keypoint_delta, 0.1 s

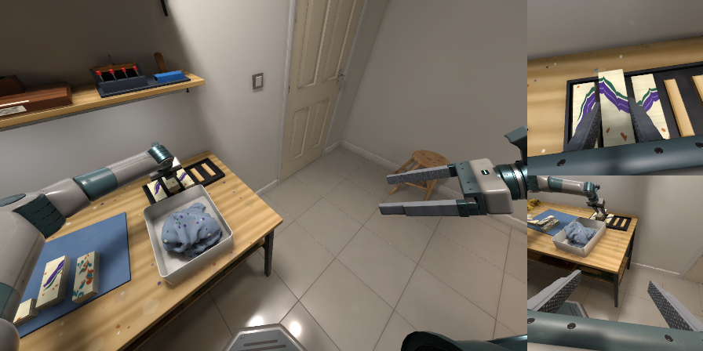R 311 327 287, -67 62 40, 59 12 80, 128. L -470 604 620, -36 83 42, 75 0 66, 49. Base. Camera 675, 0 68 73, 100 0 0

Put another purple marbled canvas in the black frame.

R500500500500500500500500500 L499515499492501493509501509 B500500500
